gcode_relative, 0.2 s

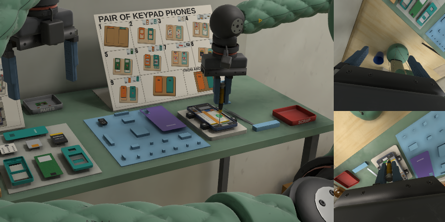R 538 -222 107, 1 -1 -100, 66 75 0, 15. L 550 328 302, 0 0 -100, 0 -100 0, 110. Camera -111 798 604, 58 -71 -41, -77 -64 3

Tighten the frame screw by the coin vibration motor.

T1 G91 G1 X0.0 Y0.0 Z0.0 A0.0 B0.1 C24.0 S0.3
